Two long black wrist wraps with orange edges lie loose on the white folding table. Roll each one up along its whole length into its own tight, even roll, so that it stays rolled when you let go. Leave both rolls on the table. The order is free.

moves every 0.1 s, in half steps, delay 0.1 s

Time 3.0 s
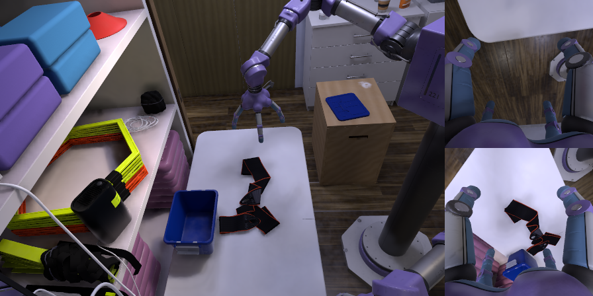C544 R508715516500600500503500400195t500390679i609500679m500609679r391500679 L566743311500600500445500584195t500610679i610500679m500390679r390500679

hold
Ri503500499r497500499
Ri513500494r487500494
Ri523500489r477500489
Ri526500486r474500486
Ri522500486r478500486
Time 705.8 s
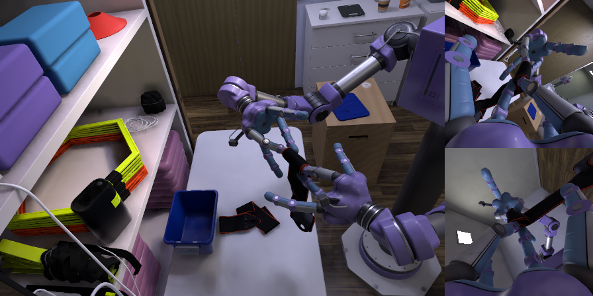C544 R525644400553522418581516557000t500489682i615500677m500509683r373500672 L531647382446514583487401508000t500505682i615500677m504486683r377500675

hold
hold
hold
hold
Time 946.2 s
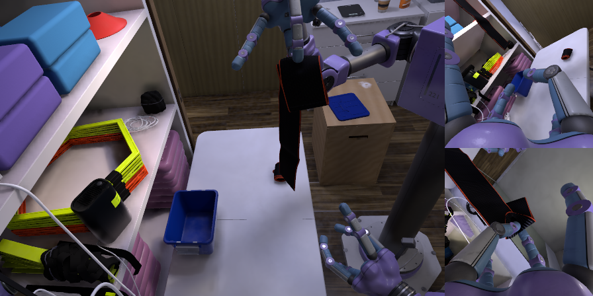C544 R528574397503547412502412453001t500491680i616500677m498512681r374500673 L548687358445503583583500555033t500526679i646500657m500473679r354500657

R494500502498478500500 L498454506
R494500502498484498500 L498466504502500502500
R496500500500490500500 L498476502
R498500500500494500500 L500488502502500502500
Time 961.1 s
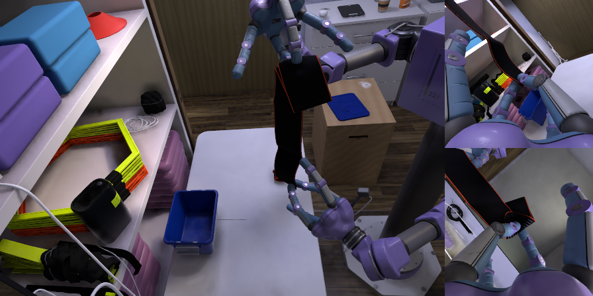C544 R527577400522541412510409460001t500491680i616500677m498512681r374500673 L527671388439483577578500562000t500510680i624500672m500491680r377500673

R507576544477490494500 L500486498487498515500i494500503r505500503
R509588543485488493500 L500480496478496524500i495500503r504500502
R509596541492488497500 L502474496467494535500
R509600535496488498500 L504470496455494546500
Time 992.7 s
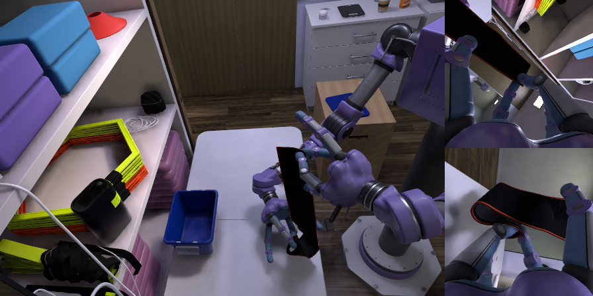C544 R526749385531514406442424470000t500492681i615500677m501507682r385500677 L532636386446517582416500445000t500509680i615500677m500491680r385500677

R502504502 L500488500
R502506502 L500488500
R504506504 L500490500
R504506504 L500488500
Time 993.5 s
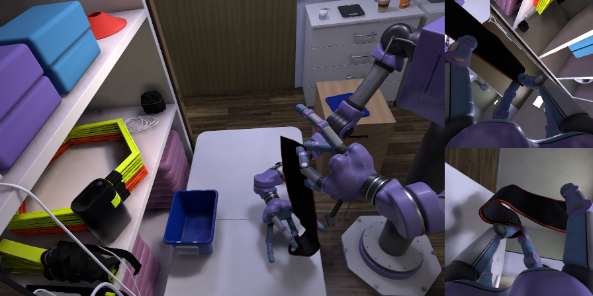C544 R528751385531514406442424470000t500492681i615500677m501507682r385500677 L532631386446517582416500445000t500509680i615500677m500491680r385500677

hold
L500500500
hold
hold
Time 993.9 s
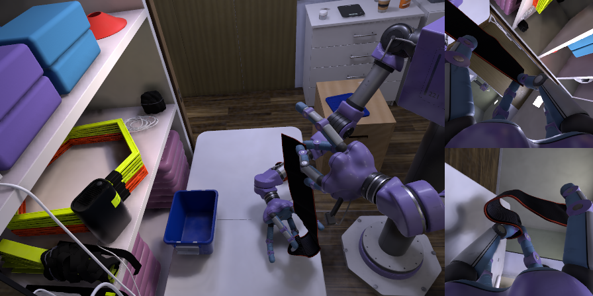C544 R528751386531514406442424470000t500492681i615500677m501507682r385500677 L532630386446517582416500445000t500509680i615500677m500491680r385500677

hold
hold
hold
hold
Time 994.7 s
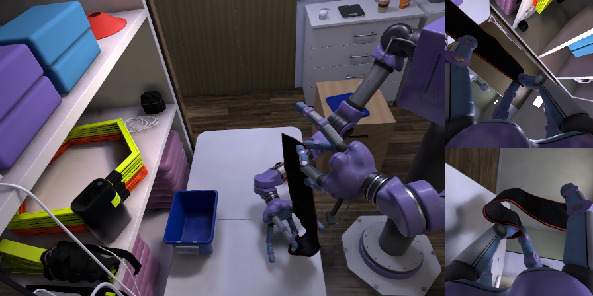C544 R528751386531514406442424470000t500492681i615500677m501507682r385500677 L532630386446517582416500445000t500509680i615500677m500491680r385500677

hold
hold
hold
hold
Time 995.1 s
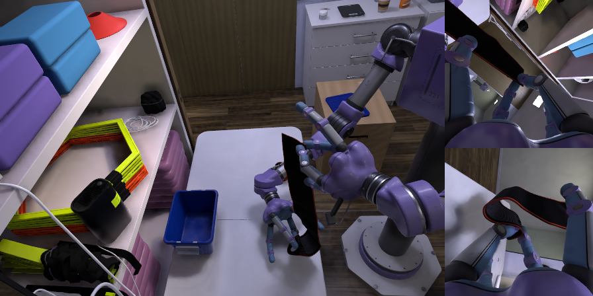C544 R528751386531514406442424470000t500492681i615500677m501507682r385500677 L532630386446517582416500445000t500509680i615500677m500491680r385500677

hold
hold
hold
hold
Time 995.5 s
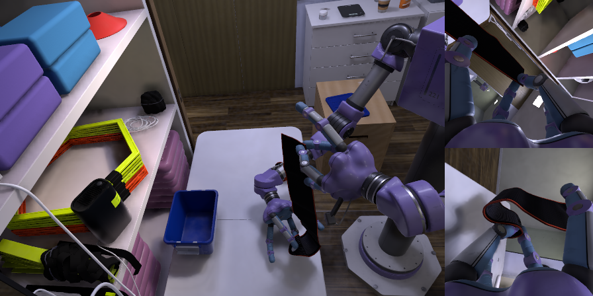C544 R528751386531514406442424470000t500492681i615500677m501507682r385500677 L532630386446517582416500445000t500509680i615500677m500491680r385500677

hold
hold
hold
hold
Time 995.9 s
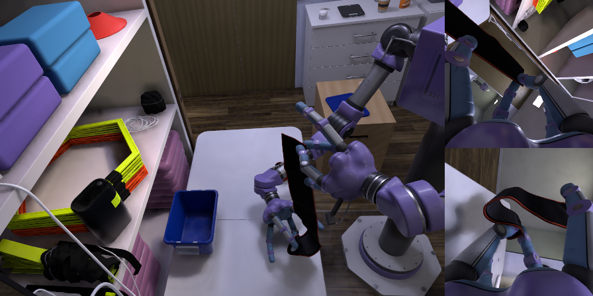C544 R528751386531514406442424470000t500492681i615500677m501507682r385500677 L532630386446517582416500445000t500509680i615500677m500491680r385500677

hold
hold
hold
hold
hold
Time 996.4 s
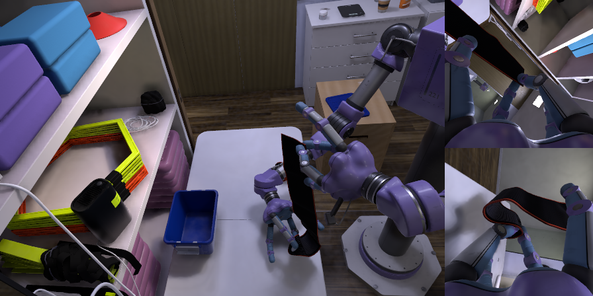C544 R528751386531514406442424470000t500492681i615500677m501507682r385500677 L532630386446517582416500445000t500509680i615500677m500491680r385500677

hold
hold
hold
hold
hold
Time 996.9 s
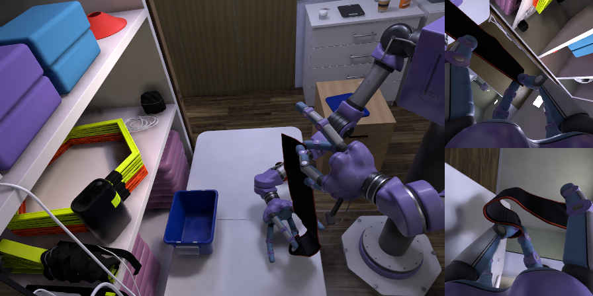C544 R528751386531514406442424470000t500492681i615500677m501507682r385500677 L532630386446517582416500445000t500509680i615500677m500491680r385500677

hold
hold
R498502498t500517490 L500504500
R494506494t500511492i506500497m499482490r494500497 L500510500t500487492m500519488
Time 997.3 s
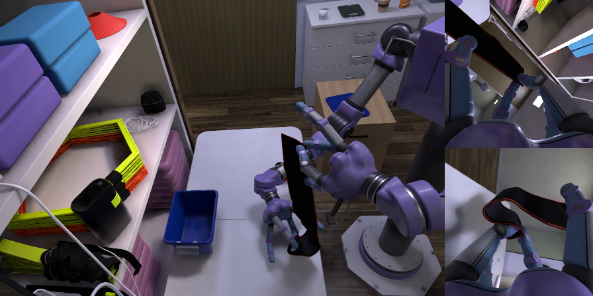C544 R528751386531514406442424470000t500492681i615500677m501507682r385500677 L532630386446517582416500445000t500509680i615500677m500491680r385500677

R489506493t500494499i519500490m499500496r481500490 L498516500t500488493m500518490
R489508493t500487498i520500488m499516498r480500489 L498520500m500517491
R491506493t500484500i521500486m498521497r479500487 L498522500t500489494m500516491
R492506495t500486499i515500489m499522498r485500489 L500524500m500515491
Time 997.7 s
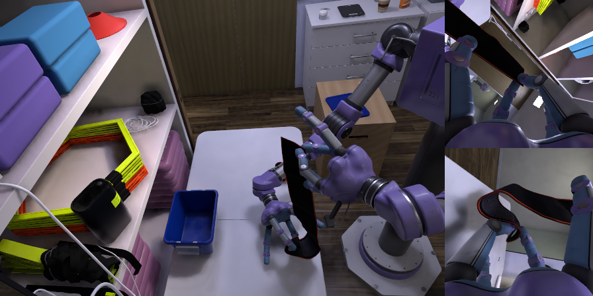C544 R526753384531514406442424470007t500483679i632500668m501510679r367500668 L532633386446517582416500445000t500510680i615500677m500491680r385500677

R492502501t500494500m499512500r489500491 L500524502t500489494
R494500506i505500496m500504501r495500495 L498524502m500514492
R497502516i502500498 L498522500
R496500528r497500497 L498522500
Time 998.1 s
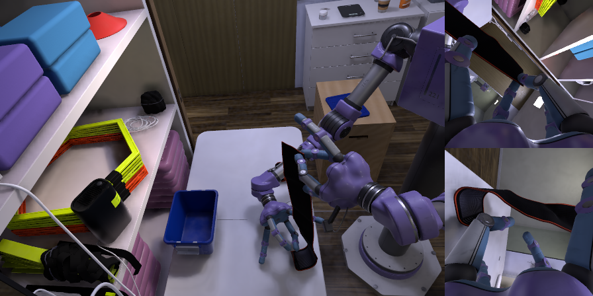C544 R525753385531514406442424470033t500474679i645500658m500527679r357500660 L531639386446517582416500445000t500510680i615500677m500491680r385500677

R492494547 L498522500t500490494
R489482561r495500496 L498522502
R488464573498498504500r495500496 L500518502
R484440579495496512500r497500497 L500512502
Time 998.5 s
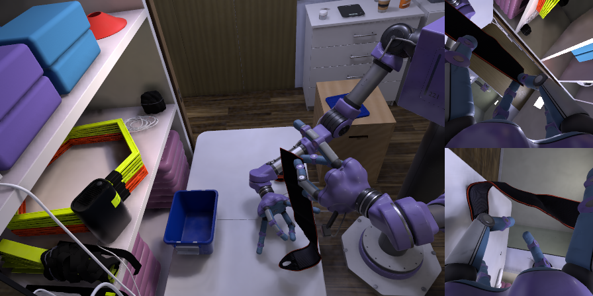C544 R523751395531514406442424470033t500474679i646500657m500526679r355500659 L531643386446517582416500445000t500510680i615500677m500491680r385500677

R484418574490492529500r500500499 L500506500
R483402562485488543500r499500499
R480386548478482558500r497500497
R479376540473478570500t500501499m500498499r497500497
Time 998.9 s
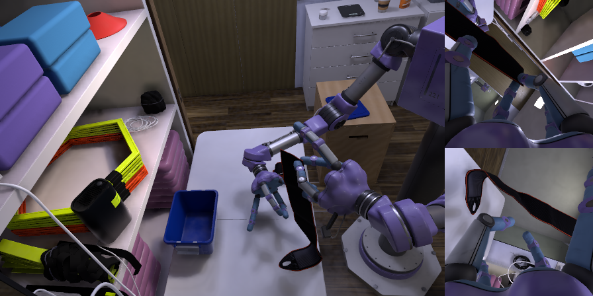C544 R520733410533515407465410473033t500474679i646500657m500526679r357500660 L531644386446517582416500445000t500510680i615500677m500491680r385500677

R480366530468474581500t500504498i497500502m500494497r499500499 Lm500513492
R482358522465472587500t500501500i500500501m500499500r498500498 L500500500
R483354513463472589500t500502499i499500501m500496498r498500498
R487352507459470591500t500504498i496500504m500493497r501500501
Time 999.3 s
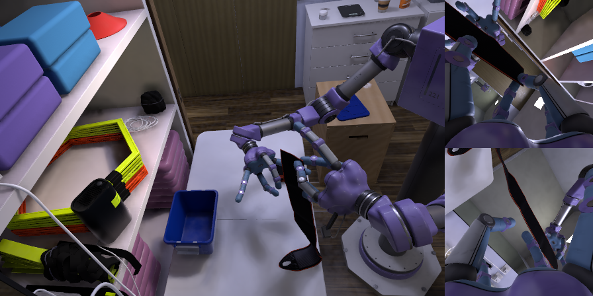C544 R516704416540517410527404494028t500476678i645500658m500523678r358500661 L531644386446517582416500445000t500510680i615500677m500491680r385500677

R490354501457470590500t500506497i492500506m500491496r506500504 Lt500490495
R490358497457470588500i492500506r508500506
R493368492458472582500i492500506r508500506
R495376488460474573500t500495503i508500494m500508504r491500492
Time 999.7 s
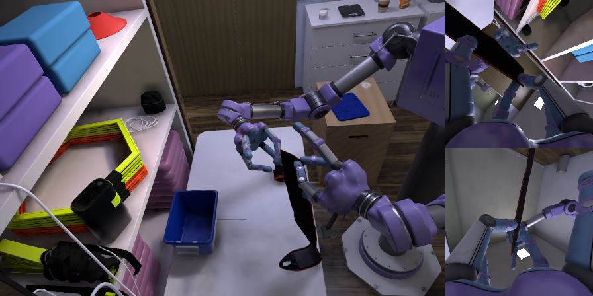C544 R514673417548519414578445531014t500481675i637500664m500515675r364500666 L531644386446517582416500445000t500510680i615500677m500491680r385500677

R499390482465476561500r489500491
R501404482470480551500
R503430484479488534500i503500497
R505452486486492521500
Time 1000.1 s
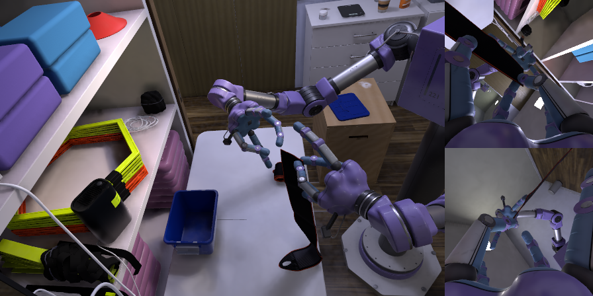C544 R514651414553521418585491552027t500476678i645500658m500523678r355500658 L531644386446517582416500445000t500509680i615500677m500491680r385500677

R503472488493496511500
R503484490i503500497
R502494496
hold
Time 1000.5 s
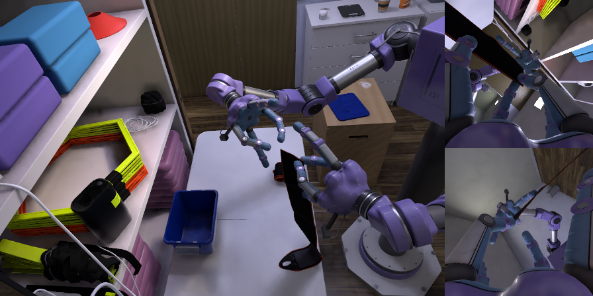C544 R515646411554521418584500555027t500476679i643500661m500523678r355500658 L531644386446517582416500445000t500509680i615500677m500491680r385500677

hold
R500500500
R501500492498500500500i504500496
R504504476
R511506465498500498500
R517506463498500498500i503500497
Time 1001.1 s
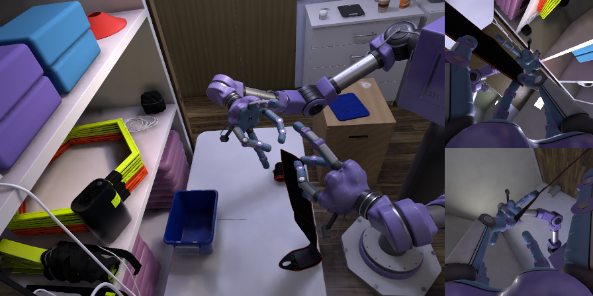C544 R515646409554520418584500555028t500476679i643500660m500523679r355500658 L531644386446517582416500445000t500509680i615500677m500491680r385500677

R518504469
R514502477i503500497
R511500487
R506500494i503500497
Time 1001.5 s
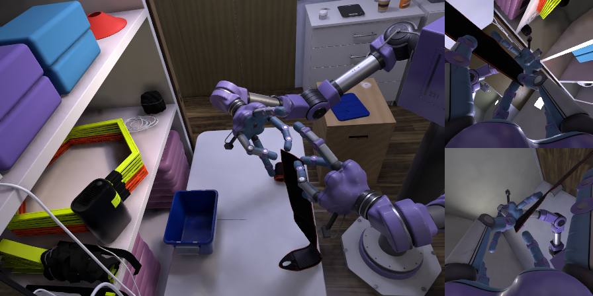C544 R518647402554519418584500555028t500476679i642500661m500523679r355500658 L531645386446517582416500445000t500509680i615500677m500491680r385500677

R502502496
hold
Ri503500497
hold
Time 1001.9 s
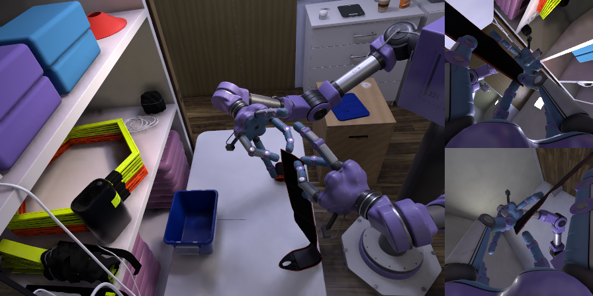C544 R519647401554519418584500555028t500476679i640500663m500523679r355500658 L531644386446517582416500445000t500509680i615500677m500491680r385500677

R500500500i503500497
Ri503500497
Ri503500497
Rt500504500i507500494m500496500
R502500500
R504502498t500505500i507500494m500495500
Rt500505500m500495500
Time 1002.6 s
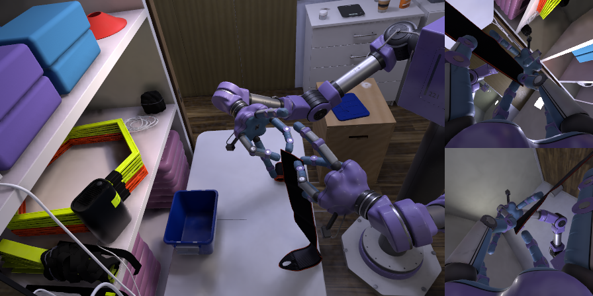C544 R519647401554519418584500555021t500480679i644500659m500520679r355500658 L531644386446517582416500445000t500509680i615500677m500491680r385500677

R502502498t500504500m500495500
Rt500505500m500495500
Rt500505500m500495500
Rt500505500m500495500
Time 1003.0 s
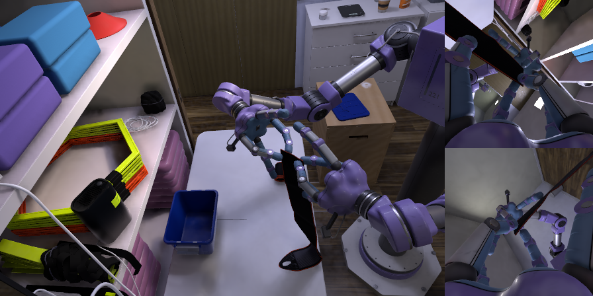C544 R520647401554519418584500555010t500485679i646500658m500515679r355500658 L531644386446517582416500445000t500509680i615500677m500491680r385500677

Rt500505500m500494500
Rt500505500m500494500
Rt500505500m500494499
Rt500506500m500492501
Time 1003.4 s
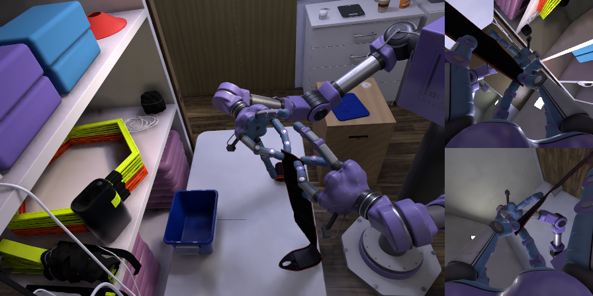C544 R520647401554519418584500555001t500490680i646500658m500510680r355500658 L531644386446517582416500445000t500509680i615500677m500491680r385500677

Rt500508500m500491500
Rt500507497i499500500m500490496
Rt500511494i497500503m500483492r505500504
Rt500512492i492500506m500479490r508500506
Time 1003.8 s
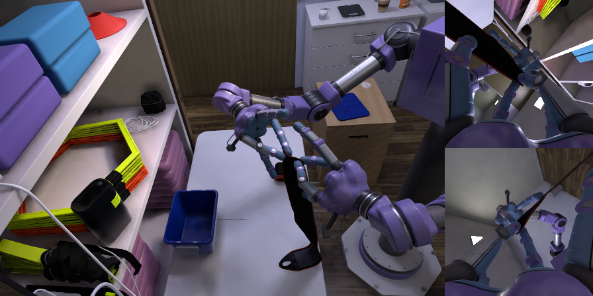C544 R520647401554519418584500555000t500492682i645500659m500511684r355500658 L531644386446517582416500445000t500509680i615500677m500491680r385500677

Ri492500506r508500506
Ri492500506r508500506
Ri492500506r508500506
Ri492500505r508500505
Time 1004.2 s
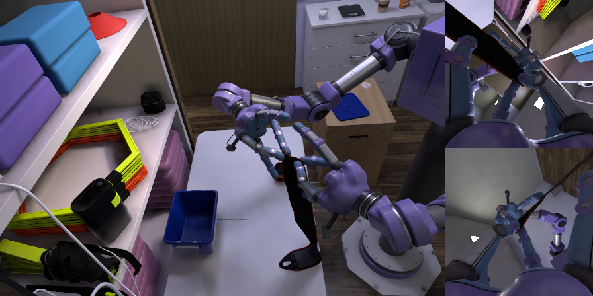C544 R520647401554519418584500555000t500490682i636500665m500508683r364500665 L531644386446517582416500445000t500509680i615500677m500491680r385500677

Ri492500505r508500505
Ri492500505r508500505
Ri492500505r508500505
R502498500i491500505r509500505
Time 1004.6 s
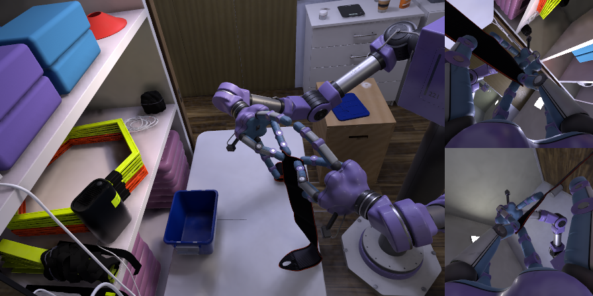C544 R520647401554519418584500555000t500490682i627500671m500508683r374500672 L531644386446517582416500445000t500509680i615500677m500491680r385500677

R508494493502500502500i492500504r508500504 L505500492496500498500
R513490485i494500503r506500503 L511498483494500496500
R520486474504500504500i495500502r504500502 L518496473492500495500
R526488468508500503500i497500501 L523498466492500495500
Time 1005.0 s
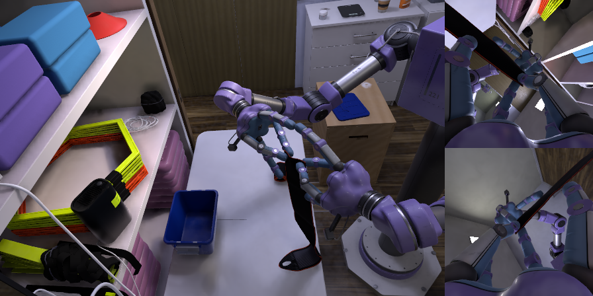C544 R521646399554520418584500555000t500490682i618500676m500508683r382500676 L532644384446520582416500445000t500509680i615500677m500491680r385500677

R527488466506500504500 L523498464494500496500t500491495m500512493
R525492466506500506500 L520500468496500496500m500513493
R520496472 L514502477496500496500m500514492
R516498479504500500500 L511502483498500494500
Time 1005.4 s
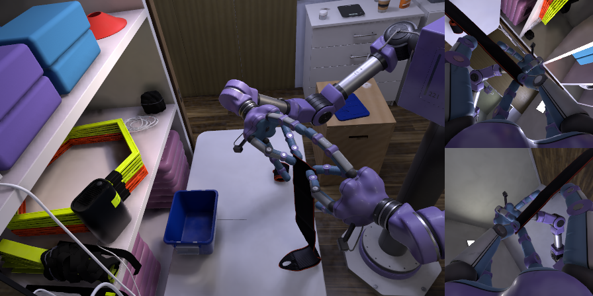C544 R526644392553524419584500554000t500490682i615500677m500508683r382499676 L538644376447524581417500445000t500510680i615500677m500491680r381499675

R511498485511504485500 L506500494509496481500
R505498492522510468500 L500500500521490466500
R502496496536516445500 L496498502538484445500
R500494498546520426500 L494496502550480426500
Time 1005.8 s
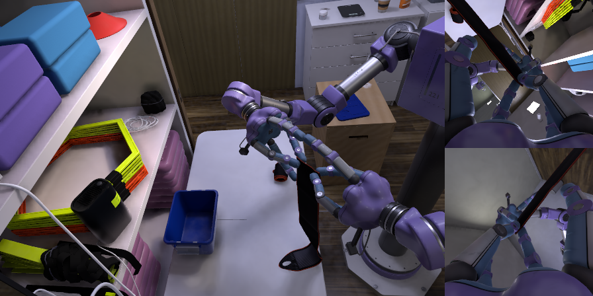C544 R528644390553523418585486551000t500490682i615500677m500508683r383499676 L539644374447523581419514443000t500510680i615500677m500491680r382499675

R498494498549520414500 L494496500558480419500
R496498498547520410500 L494496498562480421500
R494500496547520410500 L494498496564480421500
R494500496549518412500 L494498496564482421500
